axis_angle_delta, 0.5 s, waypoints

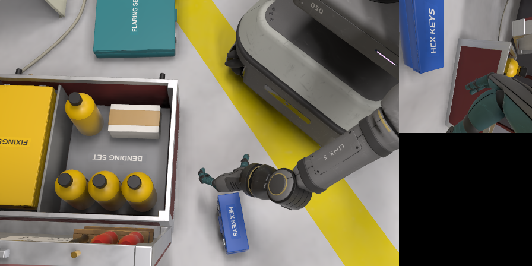R 459 -1 125, -47 -53 -70, 86 -45 -24, 81, tips 13 -10 103, 18 89 104, 3 90 105. Camera 697 149 1047, -26 -25 -93, -69 73 0

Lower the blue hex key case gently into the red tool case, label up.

position: 6.9 8.5 -2.7; rotation: 0.44 -0.85 -0.30 39.9; thumb: 0.0 0.0 0.0; index: 0.0 0.0 0.0
